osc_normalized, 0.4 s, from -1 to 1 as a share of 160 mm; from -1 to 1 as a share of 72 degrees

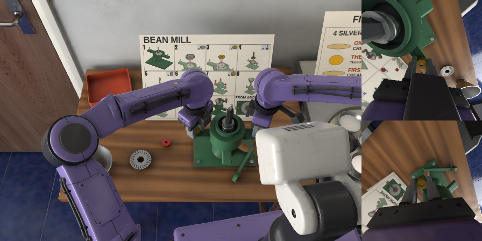R 432 -129 130, 0 0 -100, -85 53 0, 26. L 464 59 130, 0 0 -100, -60 80 0, 27. Base. Camera -34 160 979, 54 -6 -84, -16 -99 -3

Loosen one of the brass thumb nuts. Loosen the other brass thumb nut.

[0.000, 0.000, 0.000, -0.001, 0.000, 0.716, 1.00, 0.000, 0.002, 0.001, 0.002, 0.000, 0.713, 1.00, 0.000, 0.000, 0.000]
